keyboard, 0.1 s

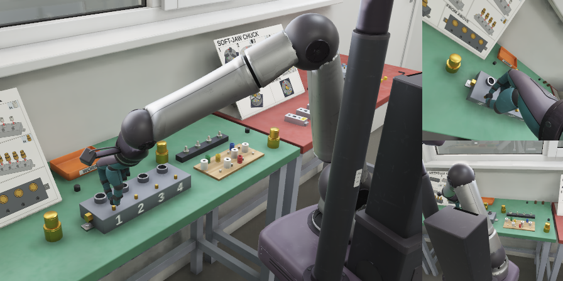R -210 568 844, 0 100 0, -65 0 76, 4, tips 15 32 124, 16 59 126, 7 44 65, -10 42 58, -22 41 53. Base. Camera 644, 1 44 90, 100 -2 0

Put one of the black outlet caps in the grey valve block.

> f1 x4
